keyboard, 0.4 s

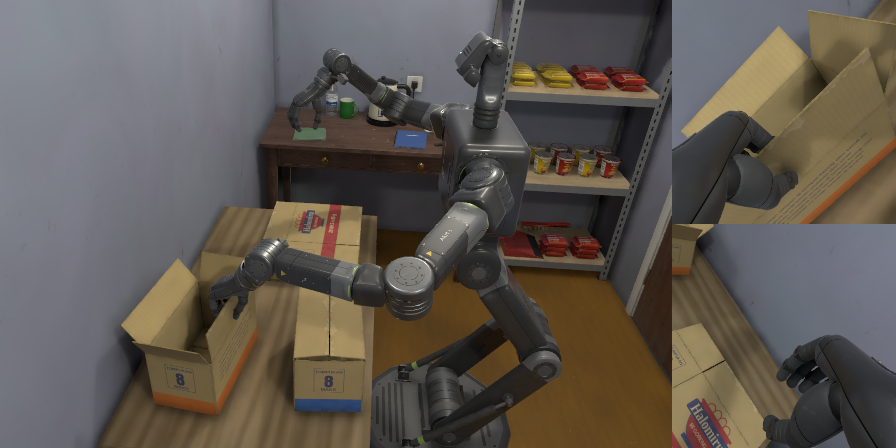R -75 630 1688, 1 100 0, -93 1 -36, 40, tips 15 19 124, 21 74 125, 4 74 125, -12 75 122, -27 77 109. L -218 846 1015, 0 100 0, 92 0 -40, 0, tips 16 -41 123, 22 -54 126, 5 -52 124, -13 -48 122, -27 -49 110. Base. Camera 1042, 1 51 86, 100 -3 0

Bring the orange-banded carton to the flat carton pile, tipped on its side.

R> x1 L> r30 thumb 0 1 2
